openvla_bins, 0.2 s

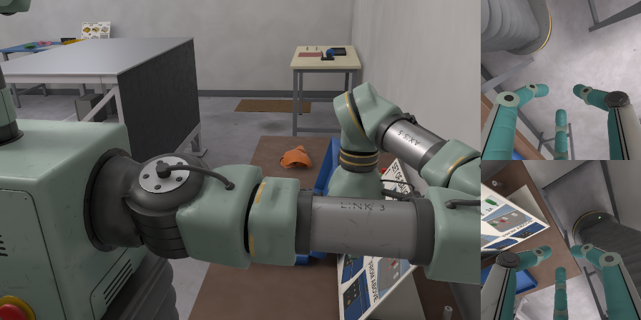R 195 145 721, 4 92 40, -92 19 -33, 34, tips 0 -25 146, 22 12 147, -22 12 147. L -439 200 1016, 4 91 40, -99 0 11, 42, tips 0 29 147, 25 -14 147, -25 -14 146. Base. Camera 735, -4 -91 -40

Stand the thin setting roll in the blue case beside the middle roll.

140 145 120 129 152 140 60 128 128 128 128 128 128 128 128 128 128 128 128 128 128 128 76 128 128 128 128 128 128 128 128 128 128 128 128
